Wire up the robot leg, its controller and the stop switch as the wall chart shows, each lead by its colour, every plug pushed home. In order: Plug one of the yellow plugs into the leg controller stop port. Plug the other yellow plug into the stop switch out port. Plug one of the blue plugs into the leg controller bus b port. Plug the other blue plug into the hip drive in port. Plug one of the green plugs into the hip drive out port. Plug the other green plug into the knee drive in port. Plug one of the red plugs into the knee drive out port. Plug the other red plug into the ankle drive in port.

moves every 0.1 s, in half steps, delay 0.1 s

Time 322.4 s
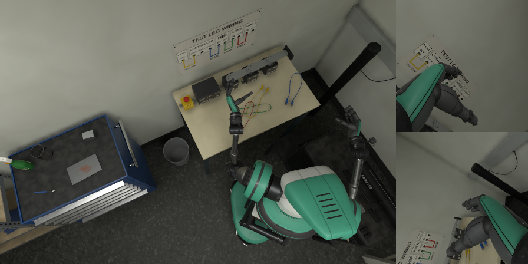C571 R682818379436492577575519564096t515488623i521606624m504606625r487607622l472604602e690870258 L543786408560485578580516442096t515512623i521394624m504394625r487393622l472396602e537875319

hold
Rm500498500
Ri498500500m500481499r500489501l500498501
Ri496500500m500456485r500458494l502476507
Ri495500500m502446462r502437467l506446496
Rm502461457r503451448l507440468
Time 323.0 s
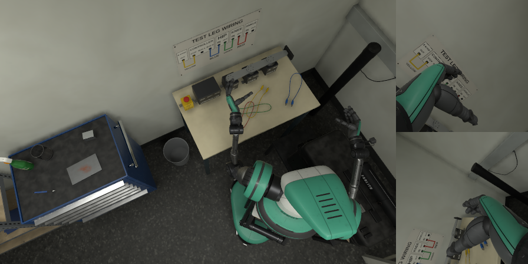C571 R682818379436492577575519564091t515488623i519605624m504582622r487588622l472597606e690870258 L543786408560485578580516442096t515512623i521394624m504394625r487393622l472396602e537875319

Ri498500500m502484470l505463455
Rl501490466
Rm500499494l500500486
Rm500500496r500500498l500502495
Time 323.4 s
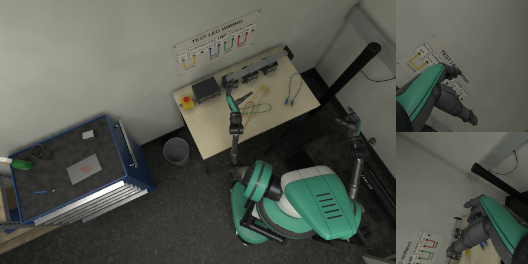C571 R682818379436492577575519564072t515488623i515605624m506544579r490540571l479538566e690870258 L543786408560485578580516442096t515512623i521394624m504394625r487393622l472396602e537875319

Rm500500497r500501496l500501497 Lm500502500
Li498500500m500519499r500511501l500502501
Rr500500498 Li496500500m500544485r500542494l502524507
Rr500500499 Li495500500m502554462r502563467l506554496
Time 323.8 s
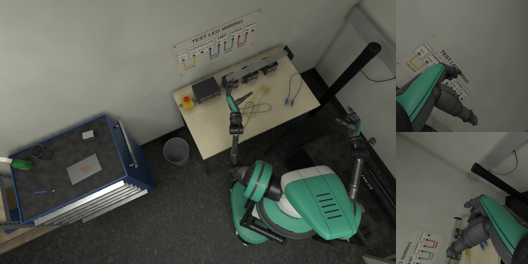C571 R682818379436492577575519564072t515488623i515606624m506544574r490540567l478539560e690870258 L543786408560485578580516442096t515512623i521394624m504400625r487396622l472396603e537875319

Lm502539457r503549448l507560468
Li498500500m502516470l504537455
Ll501510466
Lm500501494l500500487
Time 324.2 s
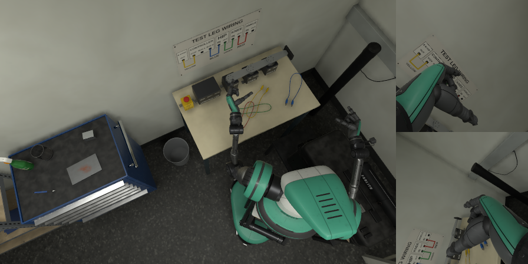C571 R682818379436492577575519564072t515488623i515606624m506544574r490540566l478539560e690870258 L543786408560485578580516442071t515512623i516396624m506456581r490460574l479462576e537875319

Lm500500496r500500495l501500495
R500506500e485514508 L500506500m500500497l501499496e527508508
R500522502e465540517 L500520502l500499497e565524521
R500538502e452560524 L503536503e586538530
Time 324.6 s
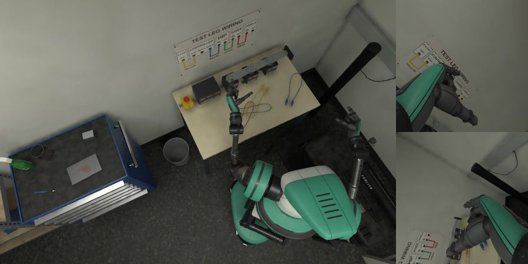C571 R682818379436492577575519564072t515488623i515606624m506544574r490540566l478539560e689870258 L543787408560485578580516442072t515512623i515394624m506456575r490460567l479462561e538876319

R500540502e453564528 L503540503e580540532
R500528502e457552527 L500528500e565528531
R500508498e464528523 L499508496e551508524
Re478508512 Le532496513
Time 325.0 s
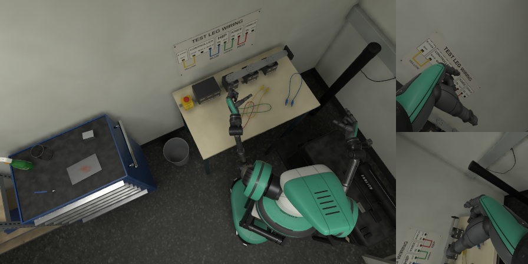C571 R682826379436492577574519564072t515488623i515606624m506544574r490540566l478539560e680882263 L543794409560485578580516442072t515512623i515394624m506456574r490460566l478461559e554883325

R497494497
hold
hold
R520500507494488491500t500503501i500498501 L497502540491504513500t500497501i500502501e439492521
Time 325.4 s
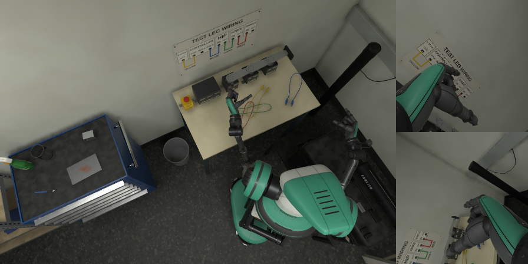C571 R682826378436492577575519564072t515488623i515606624m506544574r490540566l478539560e677883265 L543794408560485578580516442072t515512623i515394624m506456574r490460566l478461559e558882327

R540498511488476484500t500508502i500492502 L496502577483506523500t500492502i500508502e404474546
R547498509485472479500t500511501i500488501 L498510593479508530500t500489501i500512501
R542504504484472477500t500512500i500489500 L506520585479510530500t500488500i500511500
R536510497484472477500t500510500i500493499 L513536569479510532500t500490500i500507499
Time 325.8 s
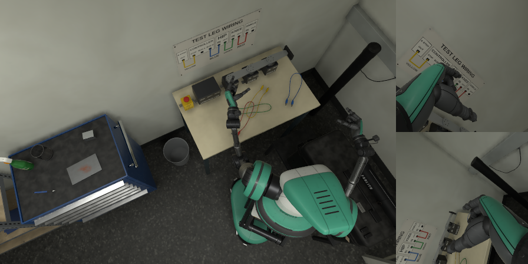C571 R687826380427503568567517572059t515496625i515596627m506544574r490540566l478539560e690877266 L543795420564500577575520437060t515504625i515404627m506456574r490460566l478461559e544878334

R529514491486470477500t500511500i500492500 L517550553481512531500t500489500i500508500
R518520487487470474500t500512500i500488500 L527570536481514531500t500488500i500512500
R509524485489472474500t500511500i500489500 L532582521483514531500t500489500i500511500
R502532481489474474500t500510500i500490500 L532582506486512526500t500490500i500510500
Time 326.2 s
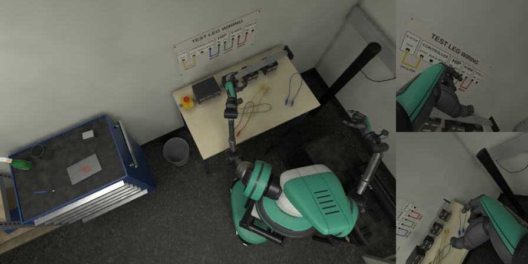C571 R692830378416523550553514583039t515510625i515584626m506544574r490540566l478539560e701868268 L547806432568525569564527428039t515490625i515416626m506456574r490460566l478461559e535874336

R492536475491474473500t500509500i500488500 L529570493490510519500t500491500i500512500
R482540469493474471500t500509500i500489500 L528562487491508515500t500491500i500511500
R473544465495474470500t500508500i500494500 L528562487491508515500t500492500i500506500
R464548463497474470500t500504500i500497500 L527566485494510516500t500496500i500503500
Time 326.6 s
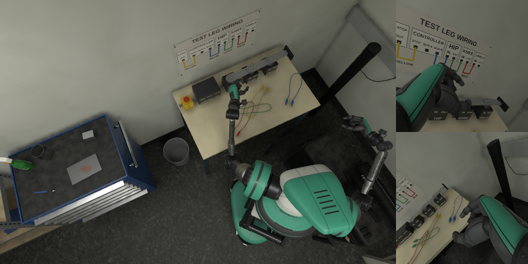C571 R691837372415542532539510591020t515522625i516569626m506544574r490540566l478539560e704865267 L553822431568541562554529421020t515478625i516431626m506456574r490460566l478461559e533878330

R456550461497474470500t500501499i500496499 L530568480494510516500t500499499i500504499
R448550457501474469500t500502500i500499500 L532570478493510514500t500498500i500501500
R441552455503474468500 L532572480491512515500
R437554454505476468500i499501500 L536580487491516521500i499499500
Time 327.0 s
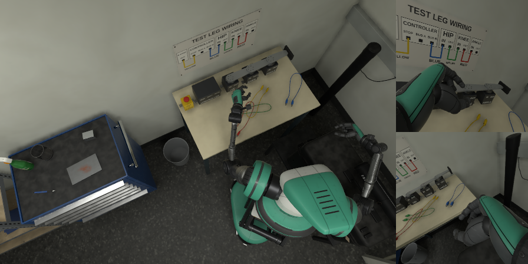C571 R682848364422560516524505597013t515526624i516565625m506544574r490540566l478539560e705866261 L559836427566551555546531416014t515474624i516435625m506456574r490460566l478461559e532882322

R433552455506476468500 L534582496490518525500
R429550456509476469500 L523556501494512518500
R432546457511476470500e487516462 L508522500
R445538462516478471500e488514466
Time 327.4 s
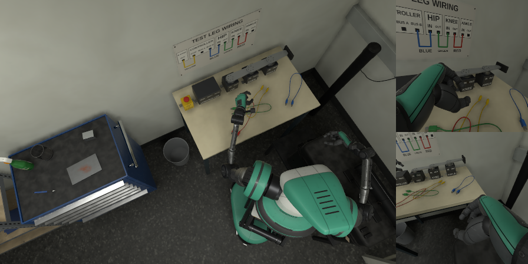C571 R670860354436576508508496600012t515527625i515566625m506544574r490540566l478539560e704868253 L565852426563563545532531411012t515473625i515434625m506456574r490460566l478461559e529882317

R462528472516480473500
R480516484510488483500
hold
hold
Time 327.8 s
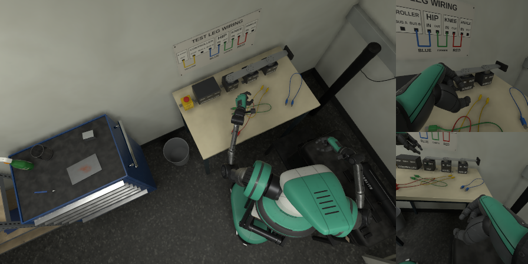C571 R662867348449586508493486599012t515527625i515566625m506544574r490540566l478539560e703870248 L565852425563563545532532411012t515472625i515434625m506456574r490460566l478461559e529883316

hold
B500500501
B500500508
B499501522
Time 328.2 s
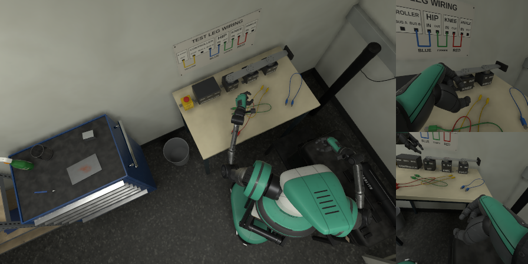C571 R662867348449586508493486599012t515527625i515566625m506544574r490540566l478539560e703870248 L565852425563563545532531411012t515472625i515434625m506456574r490460566l478461559e529883316

B498502538
B498503552
B498503563
B497504571
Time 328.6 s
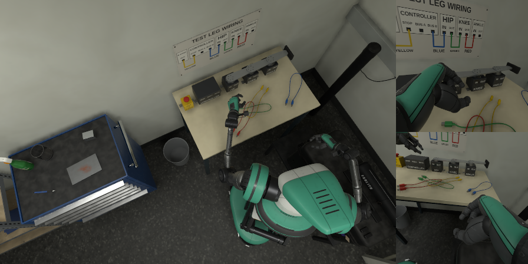C571 R652867354448586503484486598012t515527625i515566625m506544574r490540566l478539560e703870257 L549852421559563551540532414012t515472625i515434625m506456574r490460566l478461559e524883309

B497504575
B497504574
B497503570
B497503561
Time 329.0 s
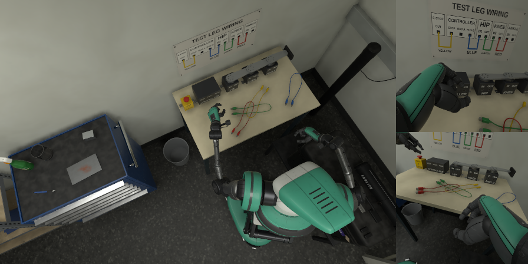C571 R631867363449586493464486592012t515528625i515566625m506544574r490540566l478539560e700870278 L516852407547563562557531424012t515472625i515434625m506456574r490460566l478461559e514883292

B498502549
B499502534
B500501519
B502501511
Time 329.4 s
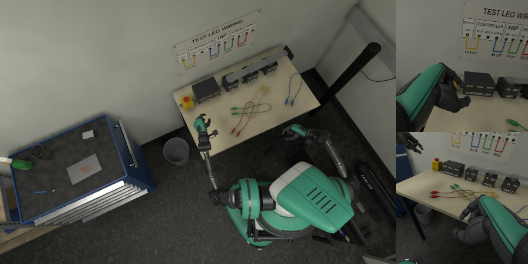C571 R615867365451586485451486586012t515528625i515566625m506544574r490540566l478539560e695870293 L494852393538563568568531433012t515472625i515434625m506456574r490460566l478461559e509883279

B507502517
B513505532
B518507548
B522509560
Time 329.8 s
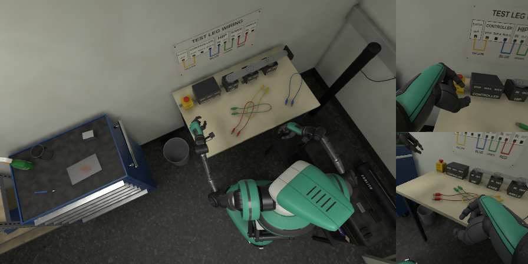C571 R608866369451586483446486583012t515528625i515566625m506544574r490540566l478539560e692870301 L487851389533563570571532437012t515472625i515434625m506456574r490460566l478461559e508883277

B526510569
B528511574
B528511575
B527511571
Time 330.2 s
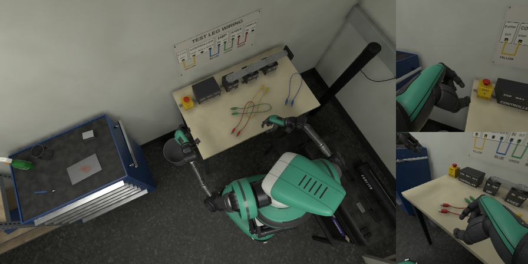C571 R583867380456586474431486571012t515528625i515566625m506544574r490540566l478539560e679870328 L460852377520563575582532452012t515472625i515434625m506456574r490460566l478461559e502883270

B524510564
B520508553
B514506540
L503496497500500500500 B509503523
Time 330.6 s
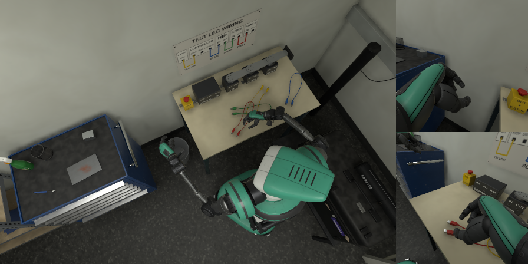C571 R557867385461586466419487558012t515528625i515566625m506544574r490540566l478539560e661870352 L436852360506563577589531467012t515472625i515434625m506456574r490460566l478461559e497883263

hold
hold
hold
hold
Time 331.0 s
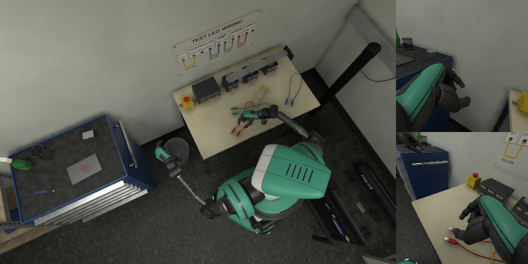C571 R551867386463586464417487554012t515528625i515566625m506544574r490540566l478539560e656870357 L432852356503563577590531471012t515472625i515434625m506456574r490460566l478461559e496882261

hold
R486538520
R472576538500498500500
R466598547
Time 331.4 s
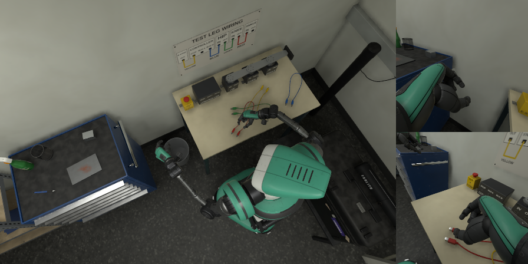C571 R550869387463586465417486554012t515528625i515566625m506544574r490540566l478539560e656871357 L432852356503563577590531471012t515472625i515434625m506456574r490460566l478461559e496882261

R468592545502498501500
R478560528
R490524511
hold
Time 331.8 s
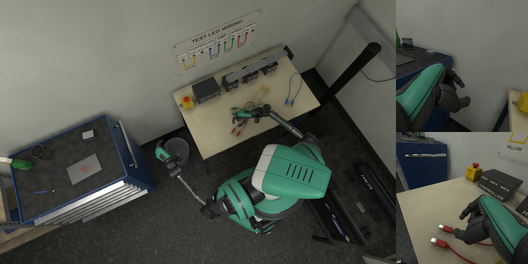C571 R544886395463585464416486553012t515528625i515566625m506544574r490540566l478539560e650874356 L432852356503563577590531471012t515472625i515434625m506456574r490460566l478461559e496883261

hold
R493520487
R486542475
R482556469
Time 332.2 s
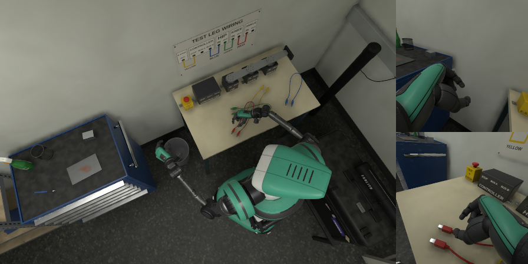C571 R544888395463586464416486553012t515528625i515566625m506544574r490540566l478539560e650875355 L432852356503563577590531471012t515472625i515434625m506456574r490460566l478461559e496882261

R486552475500498500500
R492540485
R499526494
R500520498t498499500
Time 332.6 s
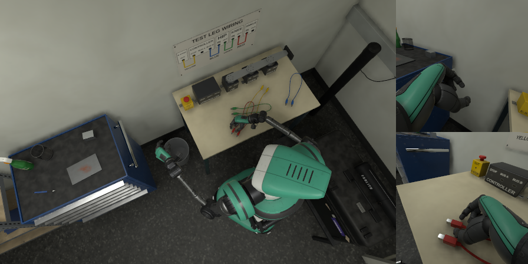C571 R541897390463585464416485552011t517528625i515566625m506544574r490540566l478539560e649877351 L432852356503563577590531471012t515472625i515434625m506456574r490460566l478461559e496882261

Rt497498500
Rt495496500
Rt494496501
R497514497t495499501i500497500
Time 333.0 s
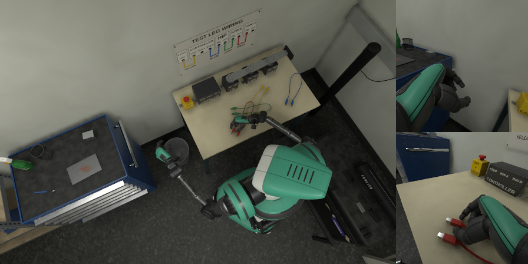C571 R541898390463586464416486552010t519529624i515566625m506544574r490540566l478539560e649877351 L432852356503563577590531471012t515472625i515434625m506456574r490460566l478461559e497882261

R497508497t496501501i500495500
R497502497t497502501i501495500
R498500499t497503500i501495500
R498502499t498504500i501495500
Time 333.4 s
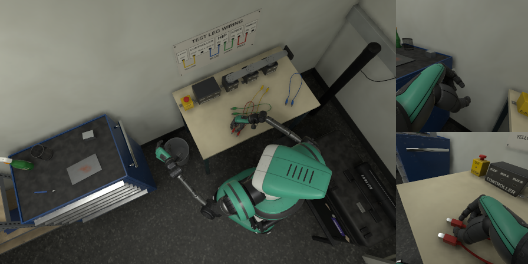C571 R541897390463586464416486552008t517530624i515562626m506544574r490540566l478539560e649877351 L432852356503563577590531471012t515472625i515434625m506456574r490460566l478461559e496883261

Rt498505500i500495500
Rt498504500i500495500
Rt499504498i501494498
Rt500514495i503485494m500500497r500500497l501500498
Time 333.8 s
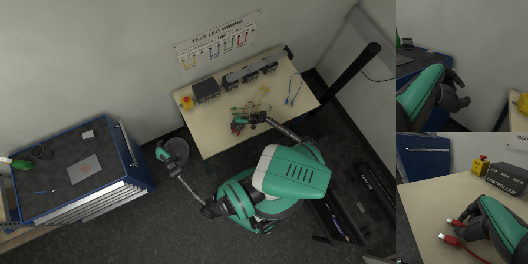C571 R541897390463586464416486552003t517533625i516558626m506544574r490540566l478539560e649877351 L432852356503563577590531471012t515472625i515434625m506456574r490460566l478461559e496882261

R500498502500502500500t501523491i504477489
R507470511498504500500t501525490i504477489m500500497r500500497l501501497
R513438521497508503500t501522492i502480491m500500497r500500497
R520414532497512503500t502519493i502483493m500500497r500500497l501500497
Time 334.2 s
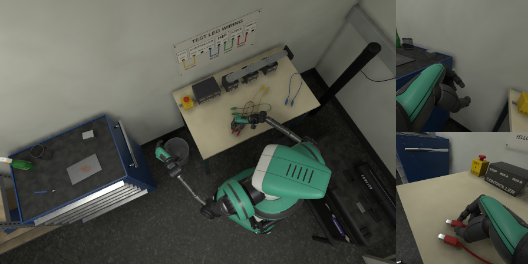C571 R541896390463585464417486553001t516534624i517556625m506544571r490540563l479539558e650877351 L432852356503563577590531471012t515472625i515434625m506456574r490460566l478461559e496883261

R526404539495514503500t502512496i499490496m500500497r500500497l500500498
R533404543493514504500t504511497m500500497r500500497l500500498
R539406548493514506500t505511497m500500497l500500498
R546412553493514506500m500500497r500501497l500501498
